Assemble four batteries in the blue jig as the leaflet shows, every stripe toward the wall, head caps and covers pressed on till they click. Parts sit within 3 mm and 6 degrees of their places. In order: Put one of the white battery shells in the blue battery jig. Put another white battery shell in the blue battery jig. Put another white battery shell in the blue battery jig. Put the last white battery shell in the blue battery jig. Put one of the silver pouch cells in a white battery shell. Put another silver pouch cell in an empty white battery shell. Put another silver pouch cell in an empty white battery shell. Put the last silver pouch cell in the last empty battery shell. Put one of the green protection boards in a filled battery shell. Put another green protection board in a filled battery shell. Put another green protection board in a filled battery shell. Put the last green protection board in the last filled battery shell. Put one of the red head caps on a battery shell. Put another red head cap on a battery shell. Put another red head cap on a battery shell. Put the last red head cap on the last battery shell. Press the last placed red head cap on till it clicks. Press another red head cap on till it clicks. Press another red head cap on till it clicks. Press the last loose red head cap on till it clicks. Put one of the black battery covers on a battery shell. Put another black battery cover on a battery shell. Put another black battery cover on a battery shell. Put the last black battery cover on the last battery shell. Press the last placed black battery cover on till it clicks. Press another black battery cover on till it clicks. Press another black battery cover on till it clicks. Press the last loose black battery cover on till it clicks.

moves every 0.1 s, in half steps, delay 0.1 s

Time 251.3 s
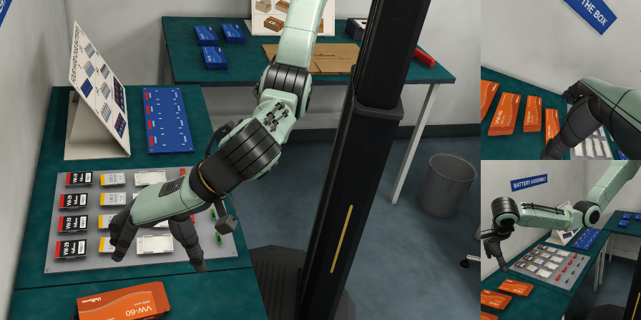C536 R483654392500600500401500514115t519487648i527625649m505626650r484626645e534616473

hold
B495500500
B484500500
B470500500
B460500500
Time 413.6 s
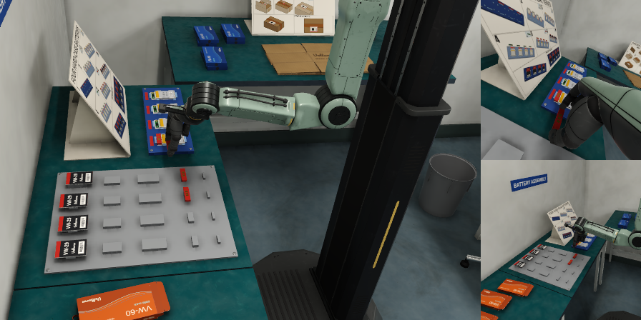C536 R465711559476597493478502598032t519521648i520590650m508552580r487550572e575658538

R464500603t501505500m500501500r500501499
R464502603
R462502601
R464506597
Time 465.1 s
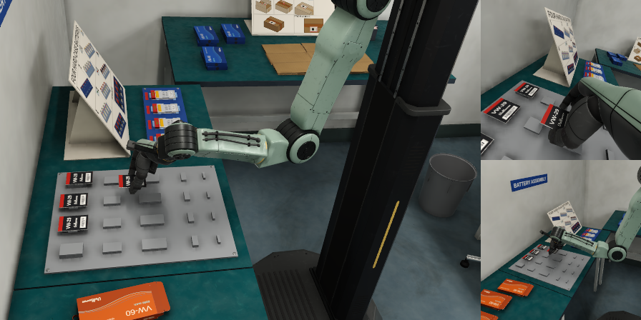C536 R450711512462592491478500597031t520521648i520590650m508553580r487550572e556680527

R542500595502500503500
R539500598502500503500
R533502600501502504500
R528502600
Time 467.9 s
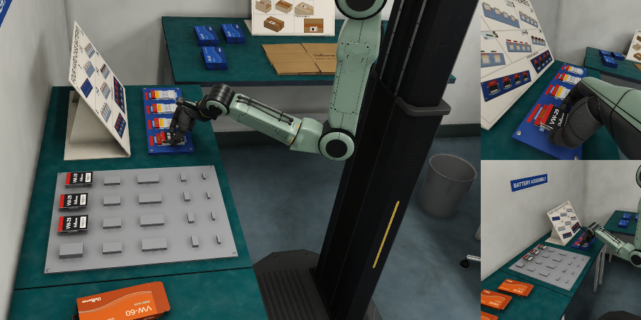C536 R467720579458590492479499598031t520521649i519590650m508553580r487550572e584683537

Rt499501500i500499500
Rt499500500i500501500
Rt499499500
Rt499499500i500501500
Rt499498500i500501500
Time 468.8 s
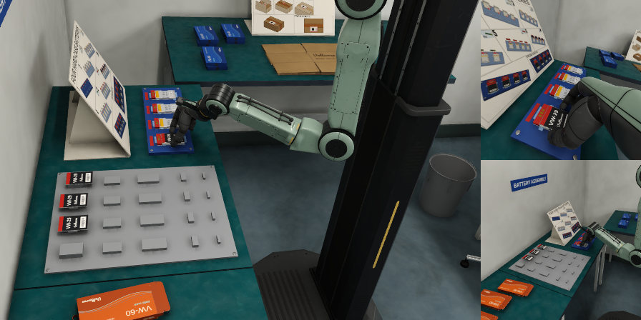C536 R467720579459591492479499598037t521518649i519595650m508553581r487550572e584683537

Rt498494500i500500499m500500505r500500505
Ri500498500m500500503r500500503
Rr500500502
Rm500500501
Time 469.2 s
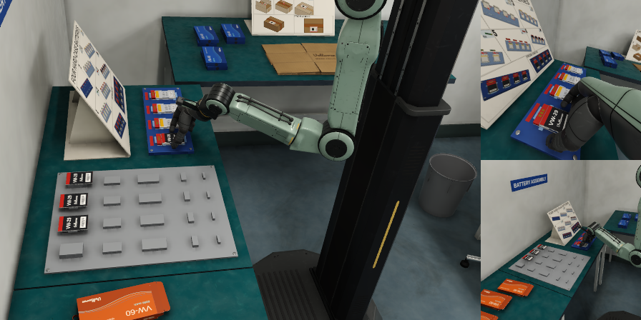C536 R467720579459591492479500598047t520511649i519600650m508552588r487549578e584683537

Rt498499500i500499500
R500498500t498500500
R500488500
R500476497t500501500i500499500
R498468487t501505500
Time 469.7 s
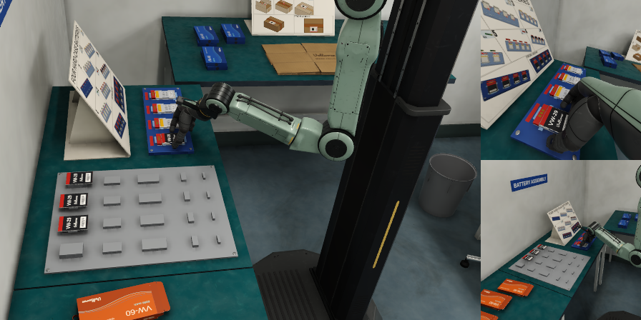C536 R467719579459591492479500598046t518510649i519598650m508552589r487549579e584683537

R496466474t501504500i500496500m500500499r500500499
R492472451502500499500t501501500i500499500m500500501r500500501
R488482429500500497500t501500500
R485488412499500496500t500501500m500500501r500500501
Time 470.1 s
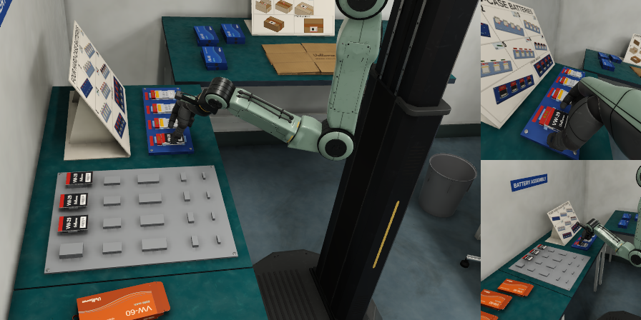C536 R466712571459591493479499598042t519513649i519596650m508552589r487548580e582683538

R484494400499498496500t500502500i500501500
R481498395499498496500
R476500396499500496500
R469502399500500493500
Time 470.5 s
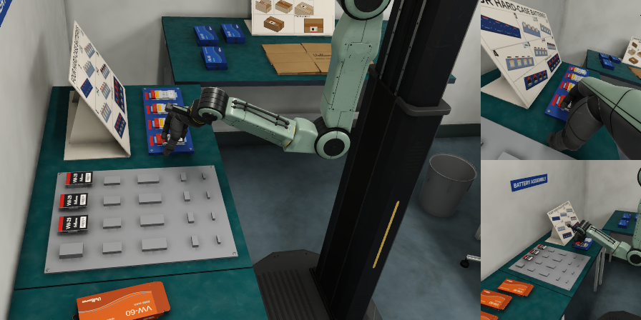C536 R463710553461592493479498598041t519515649i519597650m508552590r487549580e578683539

R460502401500498493500
R452500404498498494500
R448500407498498494500
R443500411498500494500
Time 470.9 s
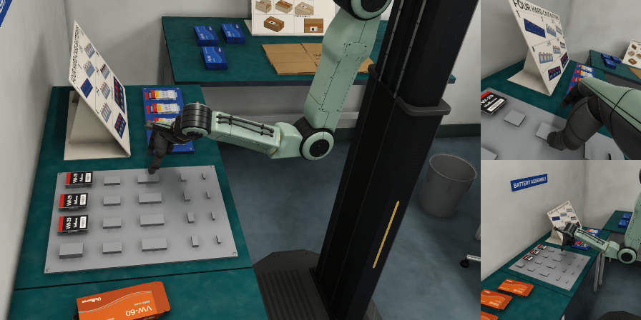C536 R454711528465594494479499598041t519515649i519597650m508552590r487549580e559681531

R438500411498500494500
R437498413500498493500
R437498413
R438498414499500496500
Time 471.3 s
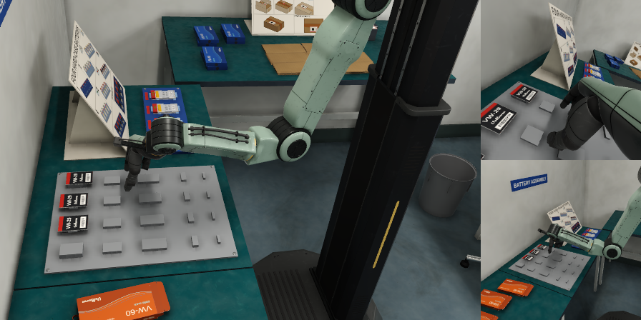C536 R443711511469595495479499598041t519515649i519597650m508552590r487549580e545677523

R439498416499500496500
R439500419499498496500
R442502423499498496500
R448504432
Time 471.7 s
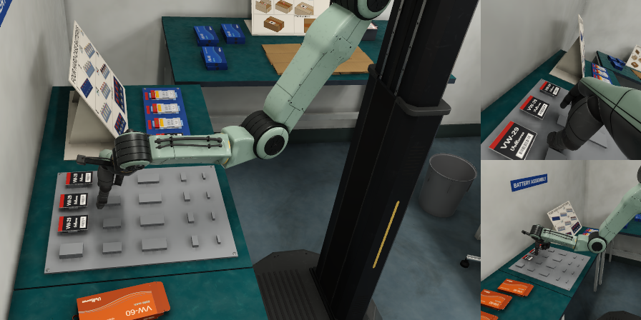C536 R429711492473596495479499598041t519515649i519597650m508552590r487549580e528666510

R455508441499500498500
R465512451
R475516466
R487516482
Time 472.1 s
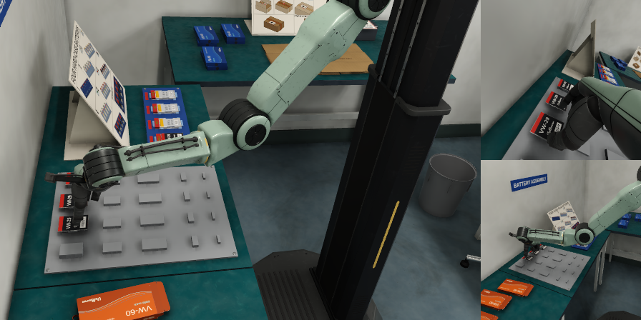C536 R419713478475597495479499598041t519515649i519597650m508552590r487549580e514651498

R495508494
hold
hold
R501514502
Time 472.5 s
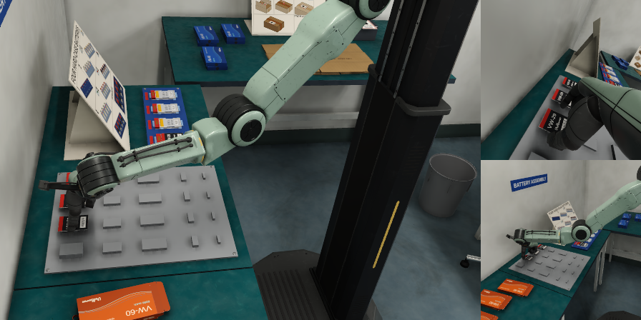C536 R417715476475597495479500598041t519515649i519597650m508552590r487549580e514650497

R500526500498498501500
R500528500
R501524502
R500514500
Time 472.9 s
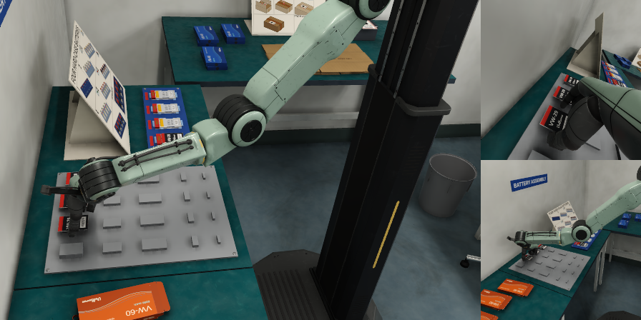C536 R418720476474596494478500598041t519515649i519597650m508552590r487549580e514650497

hold
hold
Rt500502500i500498500
Rt500505500i500495500
Rt500508500i500491500
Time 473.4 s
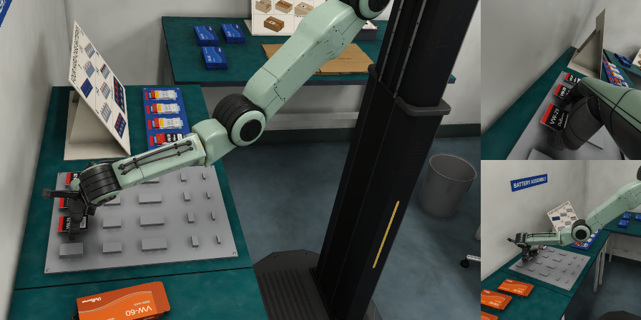C536 R418721476474596494478500598040t519515649i519597650m508552590r487549580e513650497

Rt500510500i500495500
Rt500504500i500495500
Rt500500499m500500499r500500499
Rt501502499i501493499m500500496r500500496
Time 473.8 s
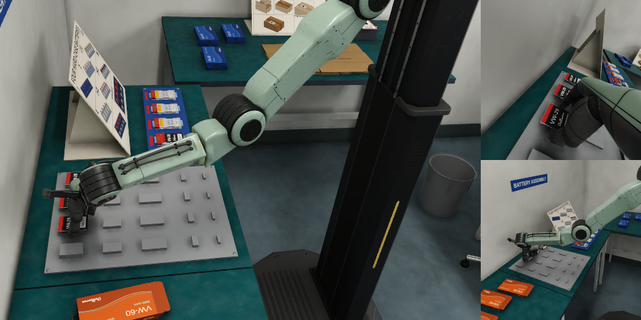C536 R418721476474596494478500598031t519522649i519592650m508552590r487549580e513650497

Ri501494499
Rt501506500i501494499m500500496r500500496
Rt500507500m500500496r500500497
Rm500500496r500500497
